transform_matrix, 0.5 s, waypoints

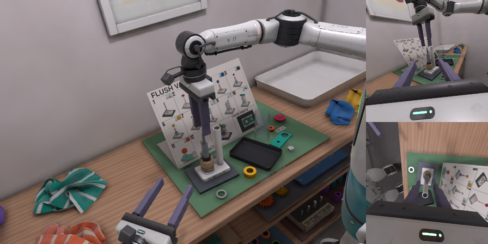R 532 -19 222, -1 0 -100, 85 -52 -1, 44. L 502 191 177, 15 -99 0, -99 -15 0, 75. Base. Camera 162 523 682, 53 -65 -55, -83 -54 -15
right matrix: 0.521 0.853 -0.007 0.532 0.853 -0.521 0.000 -0.019 -0.003 -0.006 -1.000 0.222; gripper: 0.044
left matrix: 0.000 -0.988 0.152 0.502 -0.005 -0.152 -0.988 0.191 1.000 -0.001 -0.005 0.177; gripper: 0.075
base: 0.000 0.000 0.000

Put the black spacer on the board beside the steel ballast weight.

right matrix: 0.520 0.854 0.000 0.532 0.854 -0.520 0.000 -0.019 0.000 0.000 -1.000 0.106
left matrix: 0.000 -0.988 0.152 0.502 -0.004 -0.152 -0.988 0.191 1.000 -0.001 -0.004 0.177
